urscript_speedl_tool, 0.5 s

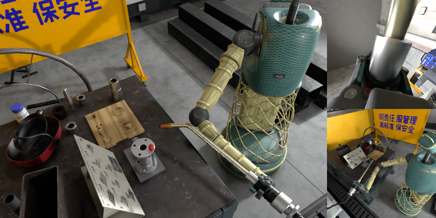R 338 1009 536, -40 -80 -45, -60 60 -53, 49. Base. Camera 1226, -4 71 71, 100 6 0

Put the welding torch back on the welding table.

speedl(in_tool([0.178, 0.095, -0.010, -0.62, 0.09, -0.16]), a=5)
rq_move(170)
set_base([0.000, 0.000, 0.000])
